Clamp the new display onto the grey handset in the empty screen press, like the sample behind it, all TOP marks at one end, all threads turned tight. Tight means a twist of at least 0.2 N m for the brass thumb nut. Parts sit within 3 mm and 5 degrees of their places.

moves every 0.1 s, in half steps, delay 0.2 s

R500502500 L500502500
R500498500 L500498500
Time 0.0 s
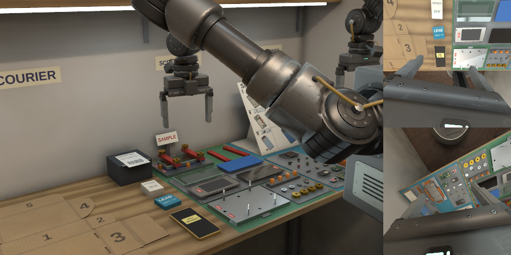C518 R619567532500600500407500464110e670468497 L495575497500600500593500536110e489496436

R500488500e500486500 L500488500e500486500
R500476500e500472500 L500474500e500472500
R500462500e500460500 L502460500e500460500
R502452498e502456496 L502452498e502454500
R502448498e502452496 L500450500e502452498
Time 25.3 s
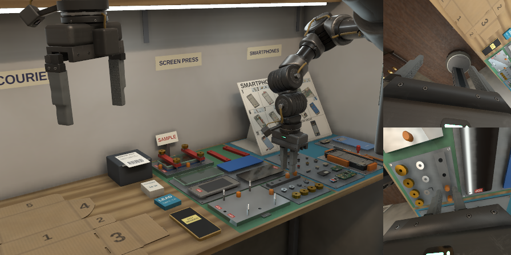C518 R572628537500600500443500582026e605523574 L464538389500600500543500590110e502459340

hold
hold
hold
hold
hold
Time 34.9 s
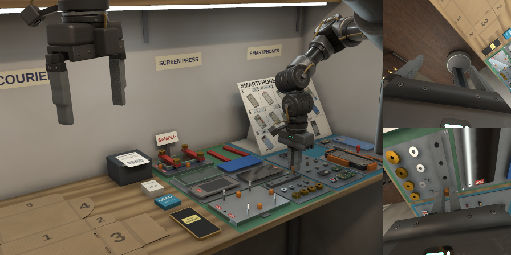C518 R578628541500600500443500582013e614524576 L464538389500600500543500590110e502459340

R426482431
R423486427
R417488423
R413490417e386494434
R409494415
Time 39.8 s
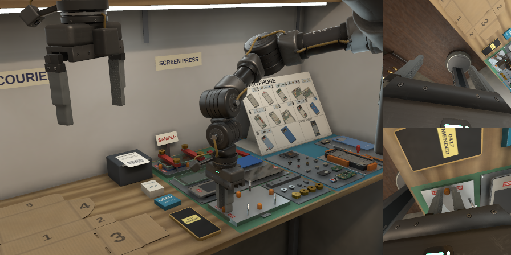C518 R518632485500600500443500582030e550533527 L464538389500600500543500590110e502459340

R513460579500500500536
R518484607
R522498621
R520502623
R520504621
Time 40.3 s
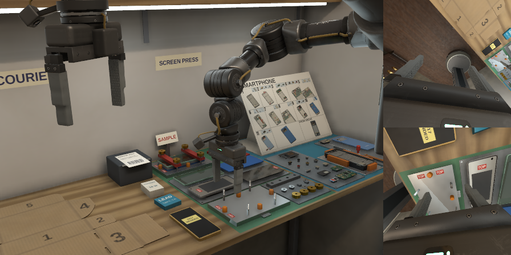C518 R521622501500600500443500582087e556525539 L464538389500600500543500590110e502459340

R520502619
R520500619
R520502617
R522502621e549486540
R520502619e539484531
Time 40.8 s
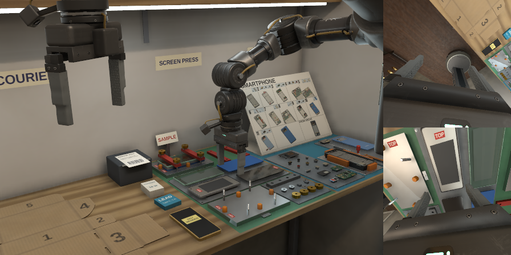C518 R526622532500600500443500582087e571522556 L464538389500600500543500590110e502459340

R518502613e535488525
R516504601e529500521
R513506579e520500513
R508508552e508502506
R503506526e502502502
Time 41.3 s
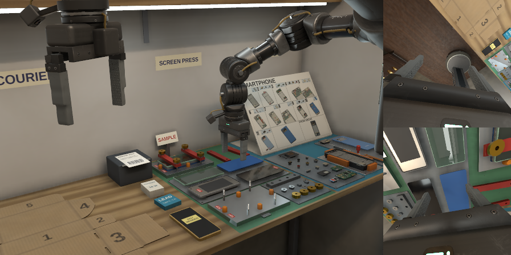C518 R531622560500600500443500582087e581519564 L464538389500600500543500590110e502459340

R502510508
hold
hold
hold
hold
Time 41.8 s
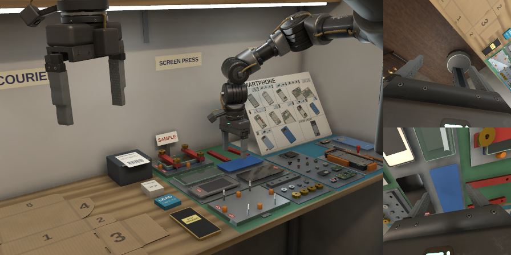C518 R531623565500600500443500582087e583520564 L464538389500600500543500590110e502459340

hold
R500510500
R500518500
R502534500
R500544500
R500544500
R502534502
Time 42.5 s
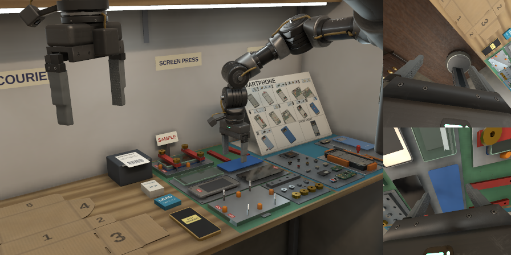C518 R532628565500600500443500582087e582522564 L464538389500600500543500590110e502459340

R500520500
R500510500500500500483
R500504500
hold
hold
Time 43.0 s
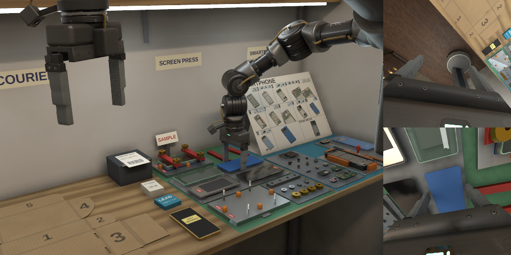C518 R531634565500600500443500582087e581527562 L464538389500600500543500590110e502459340

hold
hold
R500502500500500500494
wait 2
R500490500
R500476498
R500458492
R501450480
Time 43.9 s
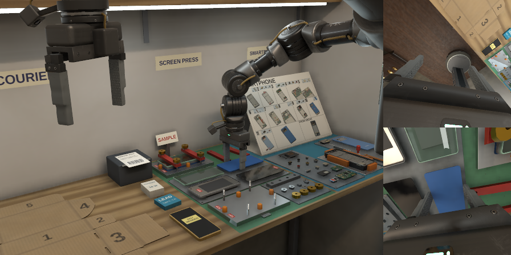C518 R532633566500600500443500582074e581527562 L464538389500600500543500590110e502459340

R499456458
R500472432
R499486414
R497494406
R498500394
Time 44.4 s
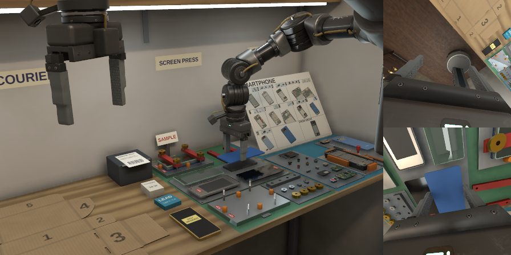C518 R532623557500600500443500582074e582520564 L464538389500600500543500590110e502459340

R498502386
R500502384
R498502384e451506462
R498502384
R498502386
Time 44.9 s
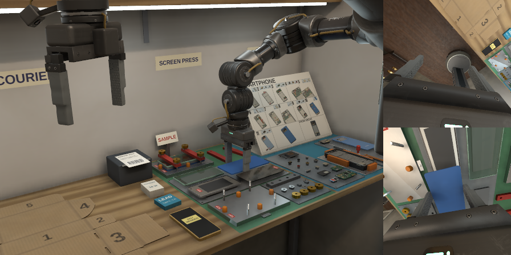C518 R531622531500600500443500582074e575522559 L464538389500600500543500590110e502459340

R498504388
R500510394
R501520414
R500528438
R501532466
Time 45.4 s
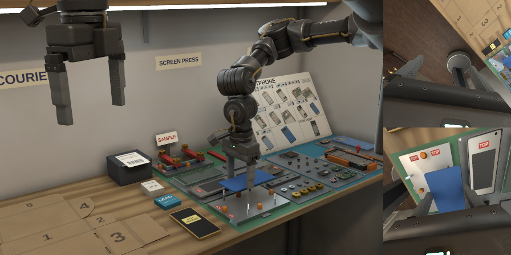C518 R531623502500600500443500582074e561525546 L464538389500600500543500590110e502459340

R500528486
R500520498
R500512500
hold
hold
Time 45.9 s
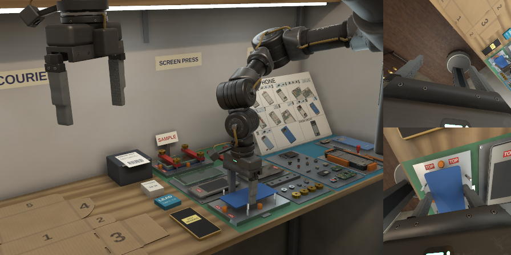C518 R531628493500600500443500582074e557531539 L464538389500600500543500590110e502459340

hold
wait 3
R500504500
R500506500
R500510500
R500512500
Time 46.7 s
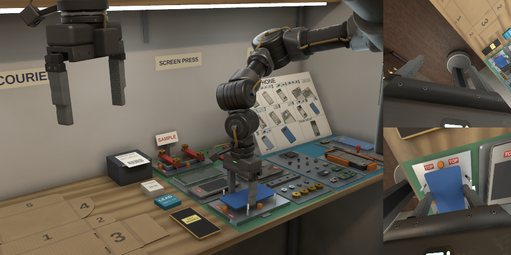C518 R531629493500600500443500582074e557531539 L464538389500600500543500590110e502459340

R500514500
R502512500
R502512500
R500512500
R500512500
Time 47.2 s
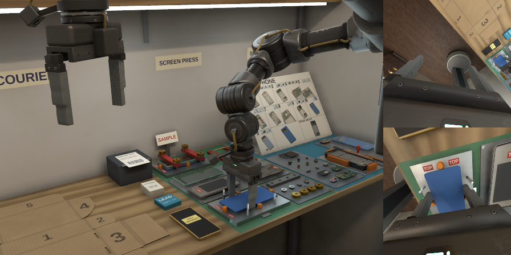C518 R530632493500600500443500582074e557533539 L464538389500600500543500590110e502459340

R500510500
hold
hold
hold
hold
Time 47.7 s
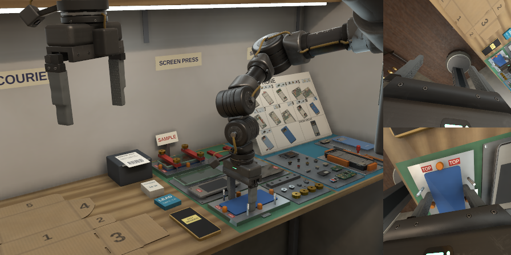C518 R530634493500600500443500582074e557535538 L464538389500600500543500590110e502459340

hold
R500502500500500500510
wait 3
R500496500
R500482500
R496462508500500500503
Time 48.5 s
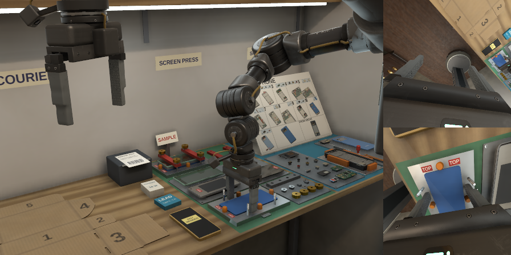C518 R530634493500600500443500582084e557534538 L464538389500600500543500590110e502459340

R485442517
R463446541
R438468566e502458512
R423490587
R419500589500498500500
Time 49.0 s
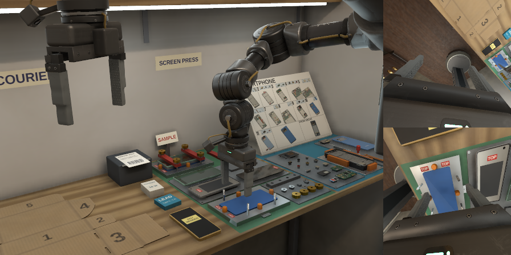C518 R525623499500600500443500582087e558527541 L464538389500600500543500590110e502459340

R427504579
R444506560
R467508537
R485508517
R496508504
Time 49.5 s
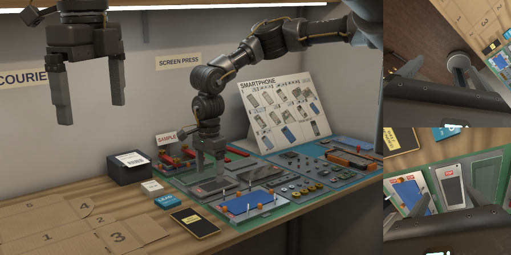C518 R509622517500600499442501581087e556523540 L464538389500600500543500590110e502459340

hold
hold
hold
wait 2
R502510500
R500518502
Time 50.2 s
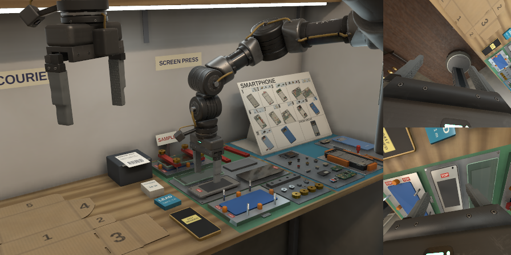C518 R507623519500600500442500581087e556524539 L464538389500600500543500590110e502459340

R500534502
R500544500
R502542500
R500532500
R498520500
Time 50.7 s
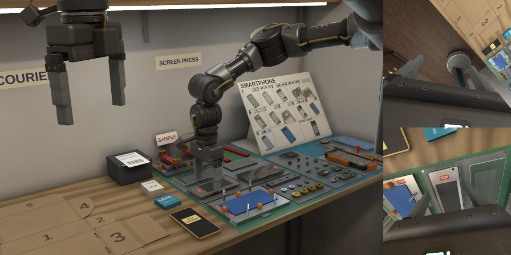C518 R507630519500600500442500581087e555528538 L464538389500600500543500590110e502459340

R500512500500500500483
hold
hold
hold
hold
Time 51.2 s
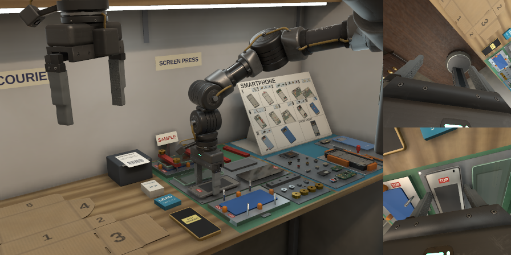C518 R507634519500600500442500581075e555531536 L464538389500600500543500590110e502459340

hold
R500502500500500500493
R500502500500500500504
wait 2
R502490500
R502478500
R504460496
R512448486
R527454471
R544470454
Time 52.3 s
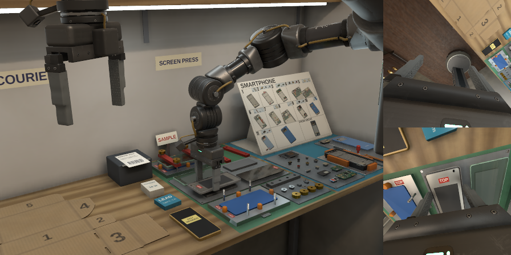C518 R507629519500600500442500581075e556528538 L464538389500600500543500590110e502459340

R556486438
R562494432
R567502426500502500500
R567510428
R556520440
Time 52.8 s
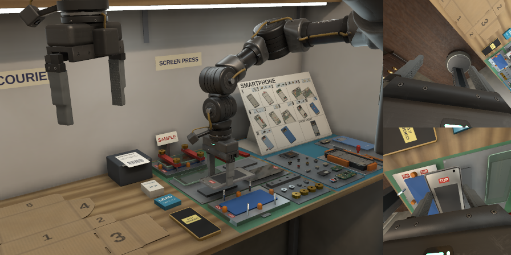C518 R518622507500600500442500581075e558524542 L464538389500600500543500590110e502459340

R542528455e491518484
R523530475500500498500e492518486
R508526490e496516490
R502518498
R500510500
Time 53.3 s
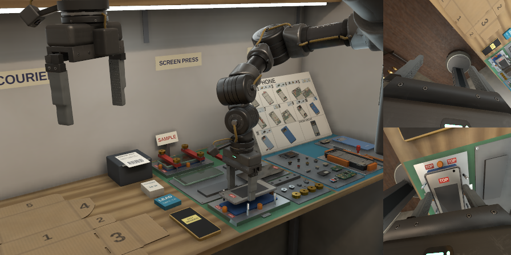C518 R530626493500600500443500582075e557529540 L464538389500600500543500590110e502459340

hold
R500502500
hold
hold
hold
R500502500
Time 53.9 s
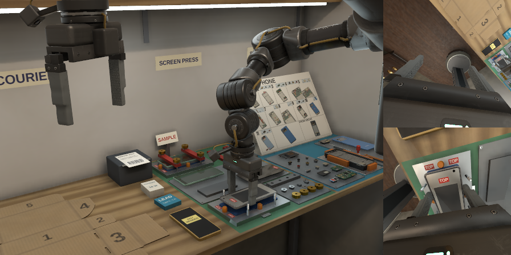C518 R531629493500600500443500582075e557531539 L464538389500600500543500590110e502459340

R500504500
R500506500
R502510500
R502512500
R500512500
R500512500
R500514500
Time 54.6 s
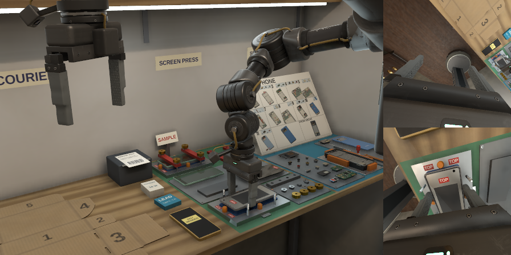C518 R531630493500600500443500582075e557532539 L464538389500600500543500590110e502459340

R502512500
hold
hold
hold
hold
hold
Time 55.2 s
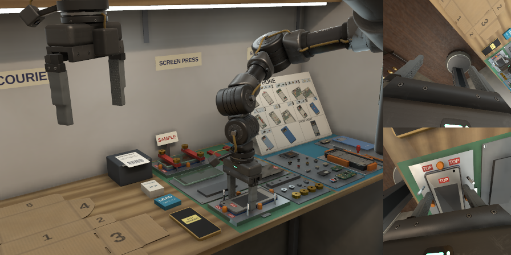C518 R531633493500600500443500582075e557533538 L464538389500600500543500590110e502459340

R500502500500500500510
R500502500500500500509
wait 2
R500496500
R500486500
R502468508
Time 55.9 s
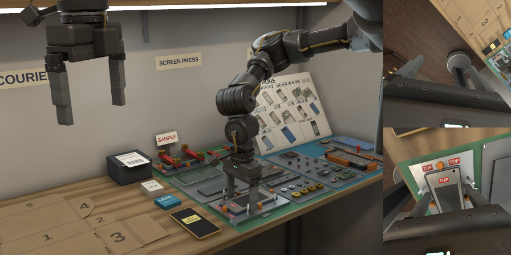C518 R531633493500600500443500582084e557533539 L464538389500600500543500590110e502459340

R505450518
R514450545
R525470577
R532490603
R536500613
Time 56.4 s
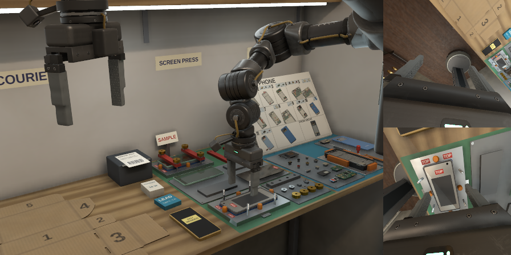C518 R532623499500600500443500582084e559527543 L464538388500600500543500590110e502459340

R536502613
R534502609e574482559
R532500607
R531502599
R527504587
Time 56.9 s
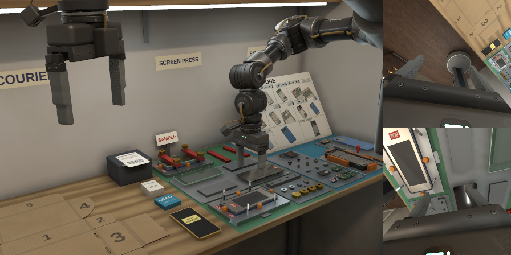C518 R541622527500600500443500582084e578522561 L464538389500600500543500590110e502459340

R522508565
R513508540
R505510518
hold
hold
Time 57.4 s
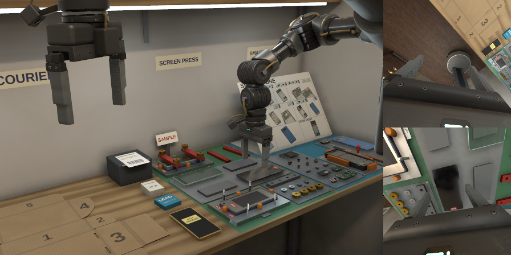C518 R546623544500600500443500582084e591521569 L464538389500600500543500590110e502459340

hold
hold
hold
hold
hold
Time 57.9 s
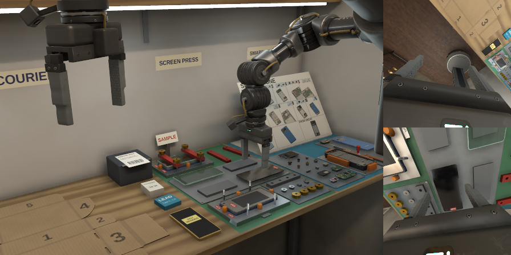C518 R546623544500600500443500582084e591521569 L464538389500600500543500590110e502459340

R500510500
R500520500
R502536500
R502546500
R502544502
R500534500
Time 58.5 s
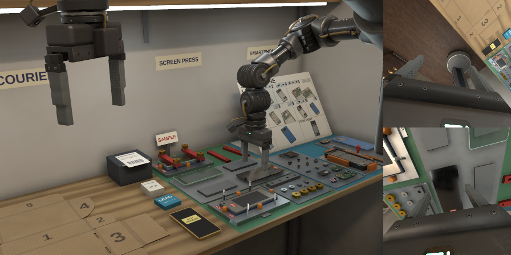C518 R546627544500600500443500582084e591523568 L464538389500600500543500590110e502459340

R500520500
R500512500
R500504500
hold
R500502500500500500483
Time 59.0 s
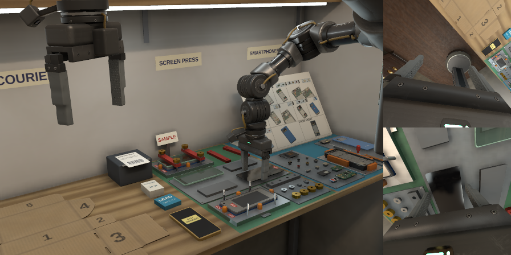C518 R546634545500600500443500582084e590528567 L464538389500600500543500590110e502459340

hold
hold
hold
hold
hold
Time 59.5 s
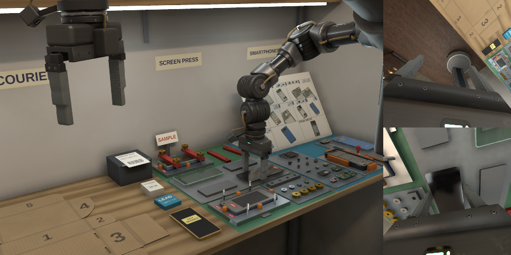C518 R546634545500600500443500582072e590528567 L464538389500600500543500590110e502459340

R500502500500500500493
R500502500500500500504
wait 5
R500488500
R500474500500502500500
R500462498500510500500
R502458494500520500500
R498460490500530500500e500472504
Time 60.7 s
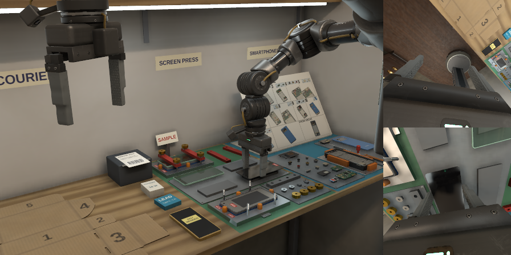C518 R546631545500600500443500582071e590526567 L464538389500600500543500590110e502459340

R498470486500536498500
R497480480500544498500
R497486476500550498500
R497490470500560498500
R497494468500568498500
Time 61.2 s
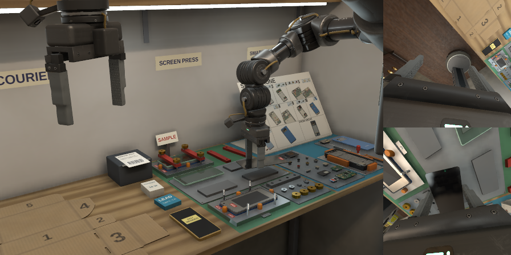C518 R546622542501600500467500594071e590522568 L464538389500600500543500590110e502459340

R497498466500574498500
R497500464500576500500
R495500462500578500500
R495502462498578498500
R495502464498580498500e484510489
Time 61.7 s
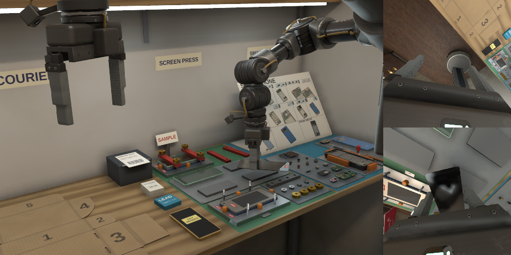C518 R545620533501600499532501595071e587524566 L464538389500600500543500590110e502459340

R495502464498580500500e484506489
R495502464500578500500e486512490
R495502464498578500500e488516490
R495502464498578500500e486512490
R495502464498578500500e478498487
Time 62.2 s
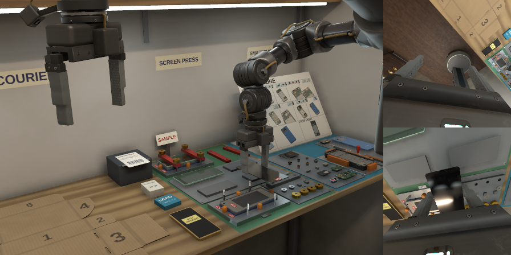C518 R544620523500600497585501552071e584527564 L464538389500600500543500590110e502459340

R495502464498580500500e478496487
R493502466498578500500e482504487
R493502462498578500500e483514485
R495502462498578500500e481514483
R495504462500578502500e471498479
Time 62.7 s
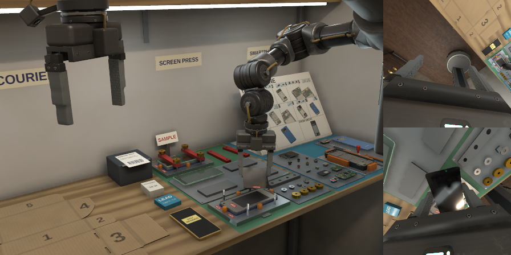C518 R542620515498600496600502493071e579528561 L464538389500600500543500590110e502459340

R493508462500574502500e467498475
R495516462500566500500e471510475
R495524466498556500500e479526475
R497530474500542502500e485528479
R499534482500528502500e491528484
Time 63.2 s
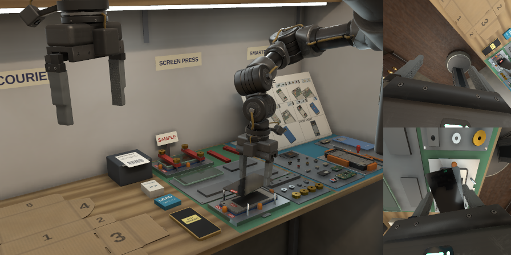C518 R541622505495600498575502434071e573530555 L464538389500600500543500590110e502459340

R500528490500514500500e494518490
R500522496500506500500
R500512498
R500508500
hold
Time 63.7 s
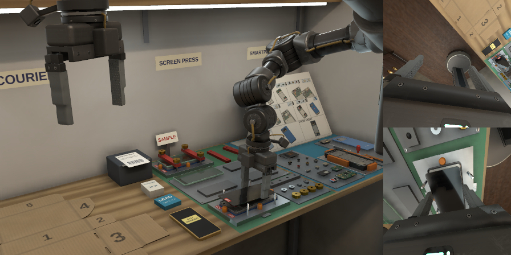C518 R540629501494600499558502418071e570536552 L464538389500600500543500590110e502459340

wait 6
R502504500
R504506498
R504508498
R504508498
R504508500
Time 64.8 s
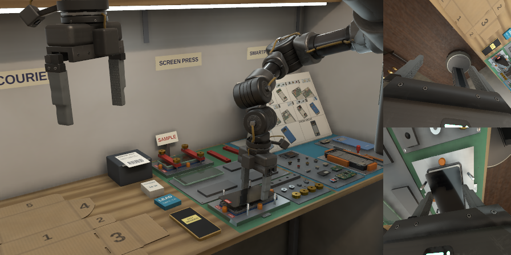C518 R540629501494600499558503418071e570537551 L464538389500600500543500590110e502459340

hold
R504504498
R504502498
hold
R502502500
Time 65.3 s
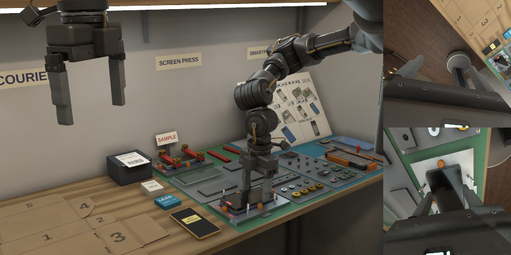C518 R541631501494600499558503418071e571538551 L464538389500600500543500590110e502459340

hold
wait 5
R500502500500500500510
hold
hold
hold
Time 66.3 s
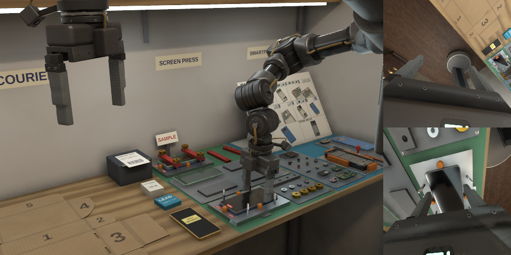C518 R542631501494600499558503418081e571538552 L464538389500600500543500590110e502459340

R502494500
R502484500
R492470510500500500506
R477458527
R458462553500502498500
R441480576
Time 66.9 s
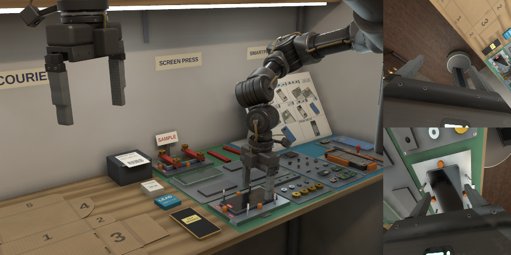C518 R542628501494600499558502418081e571536552 L464538389500600500543500590110e502459340

R431496592500500496500
R429502596500500496500
R427502595502500496500e484480491
R427502593502500496500e477482483
R427500591502500496500e467486473
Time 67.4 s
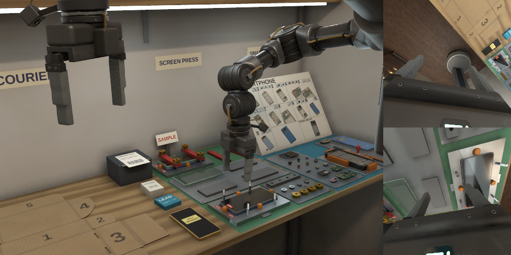C518 R527622520497600499557501418087e572529556 L464538389500600500543500590110e502459340

R431502588e461494467
R441504576502500498500
R456506558
R471508537
R487510518
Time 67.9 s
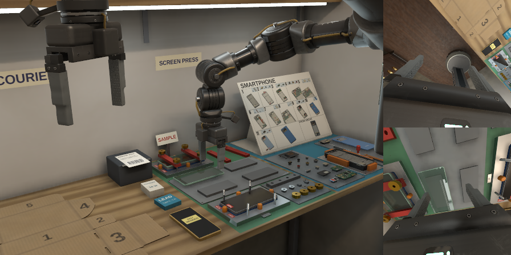C518 R510622542500600499557499418087e564526549 L464538389500600500543500590110e502459340

R496510504
hold
hold
hold
hold
